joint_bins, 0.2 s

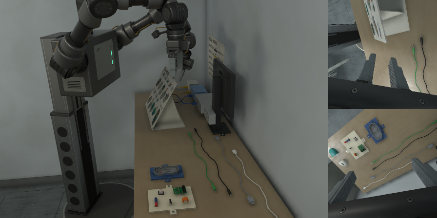R joints 139 20 -135 79 -77 49 136, 565 -286 454, 0 0 -100, 0 100 0, 110. L joints 121 9 -121 94 -68 48 73, 471 115 303, -33 4 -94, 94 -11 -33, 27. Torso joints 729. Base. Camera 828 -1435 755, -25 90 -37, 97 25 -4

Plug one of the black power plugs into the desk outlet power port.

128 127 128 126 128 129 127 255 128 127 128 127 128 128 128 62 128 125 128 123
